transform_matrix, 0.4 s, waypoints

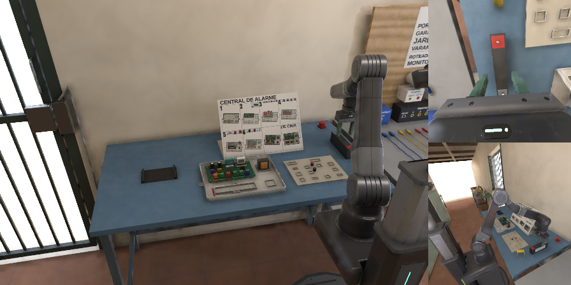R 554 -188 920, -1 0 -100, 1 100 0, 53. Base. Camera -752 668 1771, 84 -12 -53, -17 -99 -3
matrix: -1.000 0.015 -0.008 0.554 0.015 1.000 0.002 -0.188 0.008 0.002 -1.000 0.920; gripper: 0.053
base: 0.000 0.000 0.000

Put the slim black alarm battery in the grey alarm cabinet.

matrix: -1.000 0.015 0.000 0.553 0.015 1.000 0.004 -0.185 0.000 0.004 -1.000 0.854
